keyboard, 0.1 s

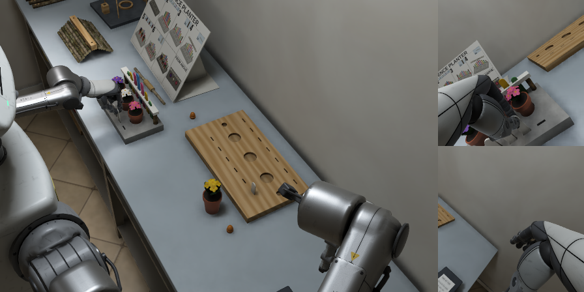R 244 812 521, 0 100 0, 79 0 61, 104, tips 9 -10 133, 25 112 135, 7 113 135, -11 113 131. L -317 1245 1319, 20 97 11, -84 23 -49, 0, tips 18 -44 133, 18 -56 135, 7 -48 68, -11 -47 60. Base. Camera 1327, 2 73 68, 100 -2 0

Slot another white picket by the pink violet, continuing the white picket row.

L> f3
